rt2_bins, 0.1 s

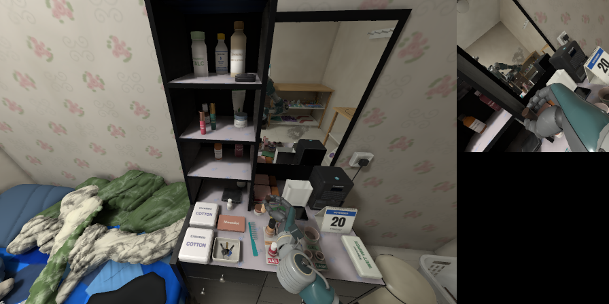R 453 -267 508, 95 29 -15, 29 -96 -1, 16, tips 15 32 125, 24 63 125, 6 62 126, -10 43 56, -22 42 51. Base. Head -15 34. Camera 137 -28 978, 80 -21 -56, -26 -97 0

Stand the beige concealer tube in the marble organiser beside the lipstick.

0 114 113 120 128 129 132 252 128 128 128 128 128 128 128 128 128 128 128 128 128 128 128 128 128 128 128 128
